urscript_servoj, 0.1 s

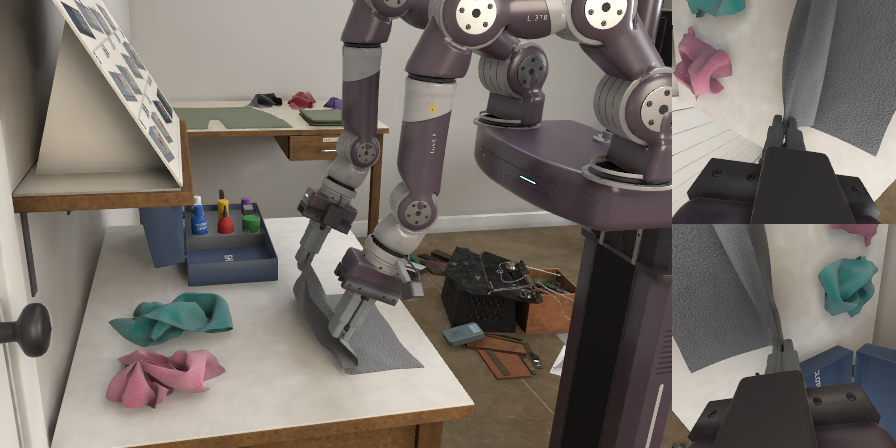R joints -9 56 6 118 -1 -27 -82, 478 -120 96, 44 8 -89, 89 1 45, 3. L joints -10 38 44 95 0 -23 -77, 466 118 77, 43 -8 -90, -90 -8 -43, 8. Torso joints 790. Base. Camera 694 976 574, -23 -91 -35, -97 23 3
servoj([-0.1618, 0.9713, 0.1085, 2.0654, -0.0093, -0.4732, -1.4288]) # right
rq_move(247) # right
servoj([-0.1721, 0.6641, 0.7643, 1.6519, -0.0037, -0.3975, -1.3354]) # left
rq_move(233) # left
set_torso([0.790])
set_base([0.000, 0.000, 0.0000])

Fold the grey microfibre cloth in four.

servoj([-0.1636, 0.9680, 0.0990, 2.0540, -0.0020, -0.4403, -1.4350]) # right
rq_move(241) # right
servoj([-0.1676, 0.6673, 0.7519, 1.6418, -0.0110, -0.3687, -1.3323]) # left
rq_move(244) # left
set_base([0.000, 0.000, -0.0001])
